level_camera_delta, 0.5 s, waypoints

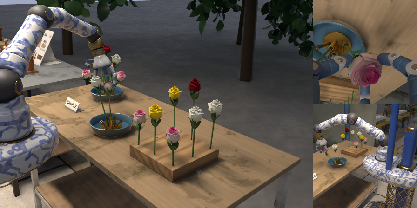R -227 477 1521, 26 96 -14, 81 -14 57, 45, tips 0 -30 146, 27 15 146, -26 15 146. Base. Camera 611, 1 35 94, 100 -2 0

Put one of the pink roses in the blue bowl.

R502511493501500500485t500504499i495497499m505498499 B500500500
